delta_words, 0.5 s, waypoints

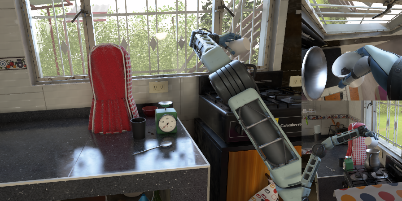R 447 -2 1046, 83 51 -23, 52 -54 66, 81, tips 13 -10 103, 17 90 104, 3 79 106, -10 80 102, -23 80 90. Camera 390, -1 24 97, 100 5 0

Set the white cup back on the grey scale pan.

R left 11 down 8 away 13 tipnear 16 tipright 14 close 14t500513503i500494502m500495500r500500500l500500500
